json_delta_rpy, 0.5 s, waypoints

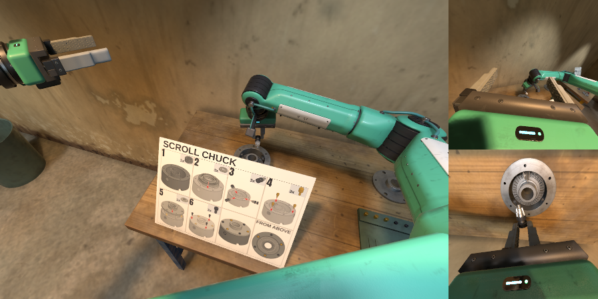R 625 -235 146, 13 -18 -98, 33 94 -12, 19. L 577 150 508, 44 -90 -7, -89 -44 14, 110. Base. Camera 132 -14 690, 63 -12 -76, -19 -98 0

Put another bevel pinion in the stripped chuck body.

{"right": {"position": {"x": 56.9, "y": 92.9, "z": -53.1}, "rotation": {"roll": -5.6, "pitch": 8.8, "yaw": 39.6}, "grip": 0.00}, "left": {"position": {"x": 0.0, "y": 1.0, "z": -0.1}, "rotation": {"roll": 0.0, "pitch": -0.1, "yaw": 0.0}}}
